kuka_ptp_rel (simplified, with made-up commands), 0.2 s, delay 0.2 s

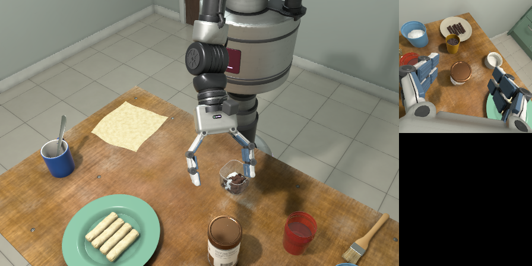R joints -22 51 101 127 24 30, 599 319 265, 48 54 -69, 76 -66 1, 104. Torso joints 196. Camera 1008 580 867, -56 -45 -70, -62 79 -1

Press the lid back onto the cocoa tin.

END
